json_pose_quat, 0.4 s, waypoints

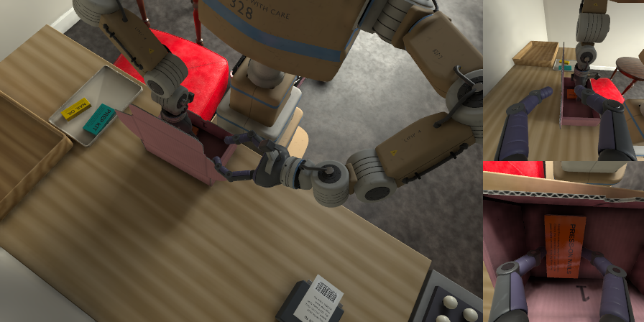R 358 -110 28, -1 0 -100, 1 100 0, 52, tips 0 -35 146, 0 35 146. L 433 79 288, 1 -92 -39, -100 -3 5, 35, tips 0 26 146, 0 -25 146. Base. Camera 698 216 945, -37 -13 -92, -48 88 6
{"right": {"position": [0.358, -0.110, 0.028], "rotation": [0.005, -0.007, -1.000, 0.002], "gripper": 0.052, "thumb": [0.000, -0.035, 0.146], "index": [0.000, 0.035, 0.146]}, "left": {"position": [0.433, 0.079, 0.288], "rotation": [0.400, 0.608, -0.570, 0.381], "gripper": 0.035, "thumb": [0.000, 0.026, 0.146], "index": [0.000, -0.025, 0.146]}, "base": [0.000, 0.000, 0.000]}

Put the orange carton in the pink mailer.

{"right": {"position": [0.359, -0.110, 0.023], "rotation": [0.003, -0.007, -1.000, 0.001], "gripper": 0.039, "thumb": [0.000, -0.034, 0.146], "index": [0.000, 0.034, 0.146]}, "left": {"position": [0.432, 0.079, 0.287], "rotation": [0.400, 0.609, -0.569, 0.381], "index": [0.000, -0.026, 0.146]}}
